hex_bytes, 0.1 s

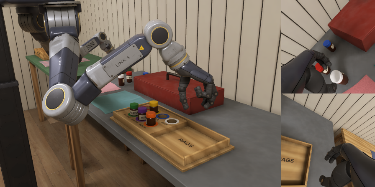R 149 271 703, 0 100 0, 98 0 18, 42, tips 15 18 124, 24 76 125, 6 76 125, -10 40 66, -21 39 60. L -139 374 1609, 0 100 0, -95 0 -32, 46, tips 15 -16 124, 24 -77 126, 6 -77 125, -10 -40 66, -22 -39 60. Base. Camera 474, -1 32 95, 100 4 0

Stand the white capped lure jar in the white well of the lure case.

8008008008008008008F280080080080080080080080080080080080080080080080A80186880080080085C800800800800800800800800800800800800800800800800800800
